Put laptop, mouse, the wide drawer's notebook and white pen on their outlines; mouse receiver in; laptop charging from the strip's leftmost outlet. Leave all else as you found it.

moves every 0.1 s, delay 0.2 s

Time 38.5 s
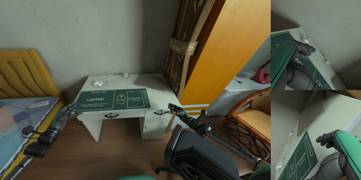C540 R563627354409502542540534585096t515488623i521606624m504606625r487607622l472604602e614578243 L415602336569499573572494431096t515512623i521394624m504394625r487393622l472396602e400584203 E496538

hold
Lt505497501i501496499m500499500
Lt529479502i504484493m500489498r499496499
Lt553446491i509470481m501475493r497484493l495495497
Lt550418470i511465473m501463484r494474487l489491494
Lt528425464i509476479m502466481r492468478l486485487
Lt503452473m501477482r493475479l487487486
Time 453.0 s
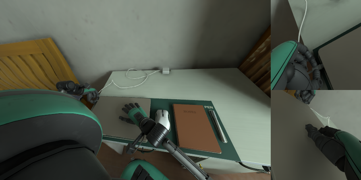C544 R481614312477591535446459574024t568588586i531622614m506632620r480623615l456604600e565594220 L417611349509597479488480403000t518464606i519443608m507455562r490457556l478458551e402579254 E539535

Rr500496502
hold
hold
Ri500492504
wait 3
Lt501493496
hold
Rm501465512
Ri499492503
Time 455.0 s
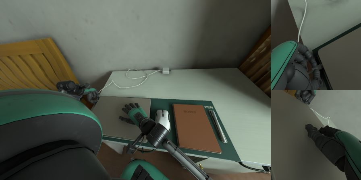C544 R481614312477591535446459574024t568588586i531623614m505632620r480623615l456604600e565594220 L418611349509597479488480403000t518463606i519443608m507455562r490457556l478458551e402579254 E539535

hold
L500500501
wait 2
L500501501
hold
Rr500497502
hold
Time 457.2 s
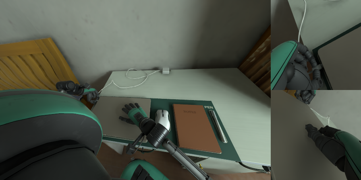C544 R481614312477591535446459573024t568588586i531622614m506632620r480623615l456604600e565594220 L418611348509597479488480403000t518463606i519443608m507455562r490457556l478458551e402579254 E539535

L501501501499503500500
L501501502499505500500
Rr500496502
Rr500496503
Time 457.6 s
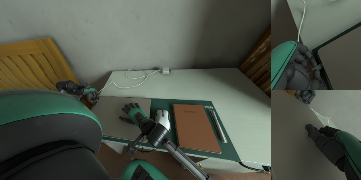C544 R481614312477591535446459573024t568588586i531622614m506632620r480623615l456604600e565594220 L418611348508597478485480403000t518463606i519443608m507455562r490457556l478458551e401579254 E539535

hold
Rr500497503
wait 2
L501501501500501500500
L501501501500502500500
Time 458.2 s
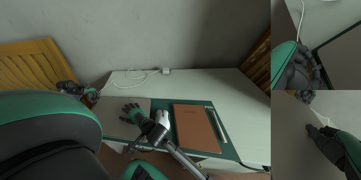C544 R481614312477591535446459573024t568588586i531622614m506632620r480624616l456604600e565594220 L418611348508597478484480403000t518463606i519443608m507455562r490457556l478458551e401579255 E539535

Ri499493504
Rr501496502
hold
Rr501496501
Rm502465512
hold
Rr500496502
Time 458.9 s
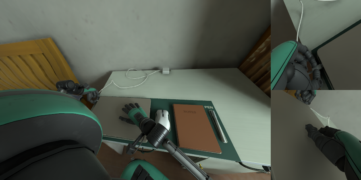C544 R481614312477591535446459573024t568588586i531622614m506632620r480623615l456604600e565594220 L418611348507597478483480404000t518463606i519443608m507455562r490457556l478458551e401578255 E539535

hold
hold
hold
Ri500493504
hold
hold
Rr500496503 L500501501
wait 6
Ri499493503
hold
hold
L499501501
hold
hold
Rm501465512
hold
Rr501496502
hold
hold
hold
Ri500494504 L501501501
Rr500496502
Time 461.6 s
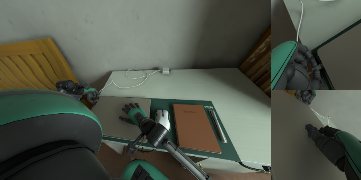C544 R481614312477591535446459573024t568588586i531623614m506632620r480623615l456604600e565594220 L418611348507597478483480404000t518463606i519443608m507455562r490457556l478458551e401578255 E539535

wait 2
L500501502498500501500
L500501502496500502500
hold
L500501501499500501500
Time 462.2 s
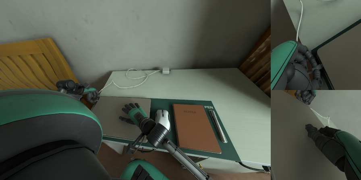C544 R481614312477591535446459573024t568588586i531623614m506632620r480623615l456604600e565594220 L418611348506597476483477404000t518464606i519443608m507455562r490457556l478458551e400578256 E539535

hold
Ri499493503
hold
hold
L501501502497500502500
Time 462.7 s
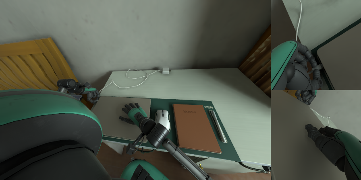C544 R481614312477591535446459573024t568588586i531622614m506632620r480623615l456604600e565594220 L418611348505597475483476404000t518464606i519443608m507455562r490457556l478458551e400577256 E539535

L501501502496500503500
L501501502497501502500
hold
L500501501
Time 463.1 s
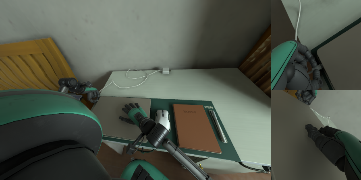C544 R481614312477591535446459573024t568588586i531622614m505632620r480623615l456604600e565594220 L418611348503596472483473405000t518464606i519443608m507455562r490457556l478458551e399576259 E539535

hold
hold
Rr501496502 L500502501501500497500
L500502501502500495500
Ri500494504
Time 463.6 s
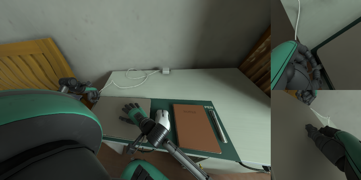C544 R481614312477591535446459573024t568588586i531622614m505632620r480623615l456604600e565594220 L418611348504596472483473405000t518464606i519443608m507455562r490457556l478458551e399577258 E539535

hold
hold
L501502502501502497500
L501502502502502495500
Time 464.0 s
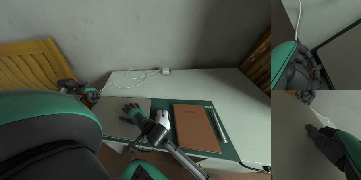C544 R481614312477591535446459573024t568588586i531623614m506632620r480623615l456604600e565594220 L418611348507596474482475405000t518464606i519443608m507455562r490457556l478458551e400577257 E539535

L501502502501502496500
Ri500493503 L501501501
hold
hold
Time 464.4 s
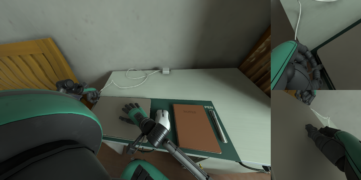C544 R481614312477591535446459573024t568588586i531622614m506632620r480623615l456604600e566594220 L418611349511596475478478405000t518464606i519443608m507455562r490457556l478458551e401578257 E539535

L500501501500499500500
L500501500500498500500
Rr500497503
L500501501
hold
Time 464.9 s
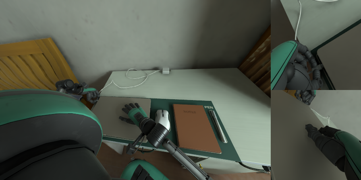C544 R481614312477591535446459573024t568588586i531622614m506632620r480623615l456604600e565594220 L418611348512596475480478405000t518464606i519443608m507455562r490457556l478458551e401579256 E539535

Rr500497502
Rr500498501
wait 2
Ri499494504r500497501
hold
Rr500496501
Rr500495502
Ri499493503
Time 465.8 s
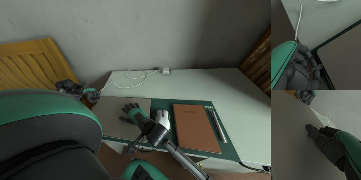C544 R481614312477591535446459573024t568588586i531623614m506632620r480623615l456604600e565594220 L418611348511596475480478405000t518464606i519443608m507455562r490457556l478458551e401579256 E539535

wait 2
L500501500
Rr501496502
hold
Ri500493503
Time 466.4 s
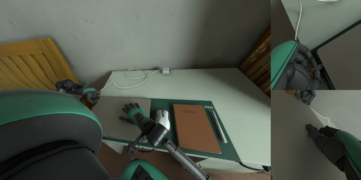C544 R481614312477591535446459573024t568588586i531622614m505632620r480623615l456604600e565594220 L418611348511596475480478405000t518464606i519443608m507455562r490457556l478458551e401579256 E539535

hold
Rm502465512
Ri500494504
hold
Ri499494504r500497502
L499501501500501500500
L499501502500502500500
Rr500496503
hold
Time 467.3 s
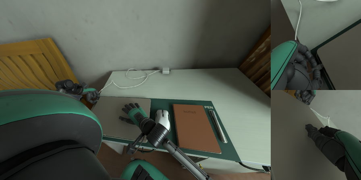C544 R481614312477591535446458573024t568588586i531623614m506632620r480623615l456604600e565594220 L418611348511596475479478405000t518464606i519443608m507455562r490457556l478458551e401578256 E539535

Rm501465512
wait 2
L500502501
Rr500496502
L501501501
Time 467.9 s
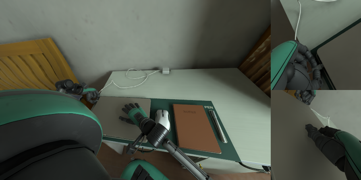C544 R481614312477591535446459573024t568588586i531623614m506632620r480623616l456604600e565594220 L418611348511596475479478405000t518464606i519443608m507455562r490457556l478458551e401578256 E539535

Ri499493503
hold
hold
hold
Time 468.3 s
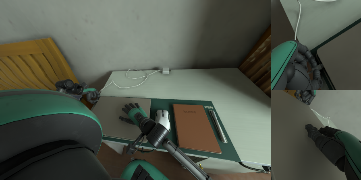C544 R481614312477591535446459573024t568588586i531622614m506632620r480623616l456604600e565594220 L418611348511596475479478405000t518464606i519443608m507455562r490457556l478458551e401578256 E539535

hold
Rr501496501
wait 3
L501501501
Ri500494504r501496502
hold
Rr500496503
Rr500496503
Rr500497503
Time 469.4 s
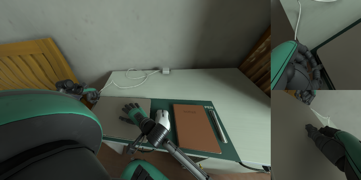C544 R481614312477591535446458573024t568588586i531623614m506632620r480623615l456604600e566594220 L418611348511596475479478405000t518464606i519443608m507455562r490457556l478458551e401578256 E539535

hold
hold
L501501501498500501500
L501501501497500502500
Ri499493503r500496502 L501501501497500502500
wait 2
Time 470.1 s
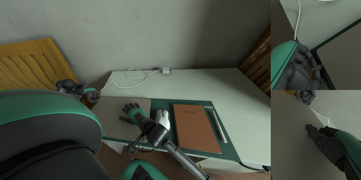C544 R481614312477591535446458573024t568588586i531623614m506632620r480623616l456604600e566594219 L418611348510596473479475405000t518464606i519443607m507455562r490457556l478458551e400578258 E539535

Rr500496501 L501501501498500501500
L501501501497500502500
hold
hold
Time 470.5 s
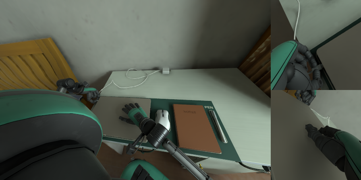C544 R481614312477591535446459573024t568588586i531622614m506632620r480623615l456604600e565594220 L418611348509595471480473406000t518464606i519443607m507455562r490457556l478458551e400577259 E539535

Ri499494504 L501502501499501501500
Lt502493496
hold
Ri500494503r501497502
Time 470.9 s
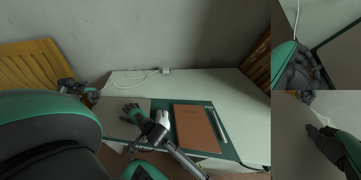C544 R481614312477591535446459573024t568588586i531622614m505632620r480623615l456604600e566594220 L418611348507595470480472406000t518464606i519443607m507455562r490457556l478458551e399577259 E539535

L501502501500500500500
L500502501504500497500
L500502500507500495500
Rr500497503
L501501501502500499500
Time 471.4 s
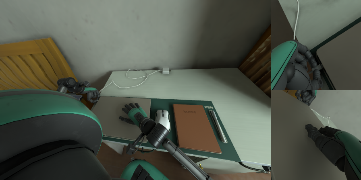C544 R481614312477591535446458573024t568588586i531623614m506632620r480623615l456604600e566594220 L418611348510596473479476405000t518464606i519443607m507455562r490457556l478458551e401578256 E539535

L501501502
hold
hold
Rr500496501 L500501501501500499500
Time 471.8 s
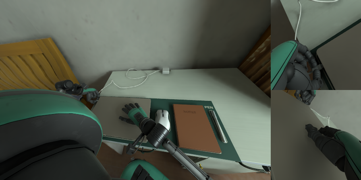C544 R481614312477591535446458573024t568588586i531622614m506632620r480624616l456604600e565594220 L418611348511597477479480404000t518464606i519443607m507455562r490457556l478458551e401579256 E539535

L500501501503500499500
hold
L501501501501500500500
hold
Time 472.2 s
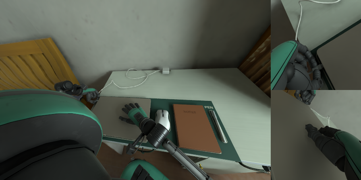C544 R481614312477591535446459573024t568588586i531623614m506632620r480623615l456604600e565594220 L418611348512597480479483404000t518464606i519443607m507455562r490457556l478458551e402580254 E539535

hold
L500502501502500499500
L500502501503500499500
L500501501502500499500
hold
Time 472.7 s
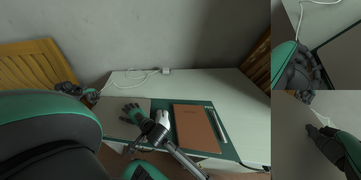C544 R481614312477591535446458573024t568588586i531622614m506632620r480623615l456604600e565594220 L418611348513597482479485404000t518464606i519443607m507455562r490457556l478458551e403580253 E539535

hold
hold
L501501501502500499500
L501501501504500499500
